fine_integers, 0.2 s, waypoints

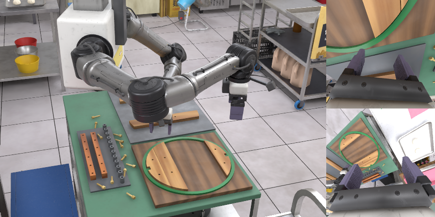R 533 -320 1281, 0 0 -100, 0 -100 0, 94. L 255 75 916, 0 0 -100, -100 6 0, 70. Base. Camera 413 -1538 1982, -8 86 -51, 99 10 1
53262,-32007,128086,-31414,-9,-13,9400,25494,7488,91640,-21560,22830,-7,6994,0,0,0

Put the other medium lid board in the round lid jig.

53264,-32024,128124,-31423,-6,-10,9400,23868,13731,91640,-19915,24278,-9,6994,3,-15,2
